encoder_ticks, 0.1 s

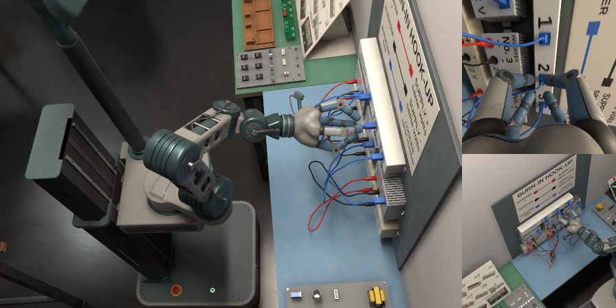R joints 27 -88 -16 148 57 -10 80, 602 61 320, 97 5 -23, 20 -70 69, 31, tips 0 -26 157, 24 0 156, 0 24 156, -25 0 157. Torso joints 528. Base. Camera 469 -579 1377, -15 48 -87, 99 3 -16
2357,1049,1866,3729,2692,1930,2957,31,0,-26,157,24,0,156,0,24,156,-25,0,157,528,0,0,2048

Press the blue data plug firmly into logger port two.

2365,1046,1879,3729,2688,1917,2964,34,0,-27,157,26,0,157,0,26,157,-27,0,157,528,0,0,2048
